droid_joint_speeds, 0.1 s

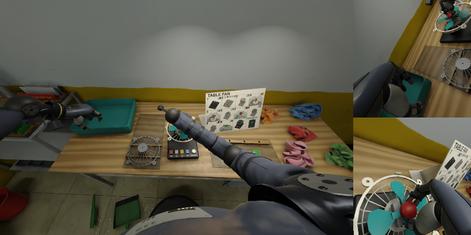R joints 32 13 -46 92 -6 -107 87, 542 -142 146, -1 1 -100, 63 -78 -1, 30, tips 14 24 124, 24 69 125, 5 68 124, -10 43 56, -22 42 51. L joints 70 71 -74 106 88 -52 -17, 530 298 305, 6 6 -100, -68 74 0, 26, tips 15 -19 124, 15 -76 125, 6 -44 74, -10 -40 66, -21 -39 60. Torso joints 845. Camera 124 -16 752, 62 -13 -77, -21 -98 0

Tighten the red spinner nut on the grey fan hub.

[0.00, 0.00, 0.00, 0.01, 0.00, 0.00, 0.00, 0.82, -0.018, -0.100, 0.020, 0.009, 0.051, 0.010, -0.001, 0.040, 0.010, 0.000, 0.000, 0.000, 0.000, 0.000, 0.000, 0.00, 0.00, 0.00, 0.01, 0.00, 0.00, 0.01, 0.73, 0.000, 0.000, 0.000, 0.000, 0.000, 0.000, 0.000, 0.000, 0.000, 0.000, 0.000, 0.000, 0.000, 0.000, 0.000, 0.000]
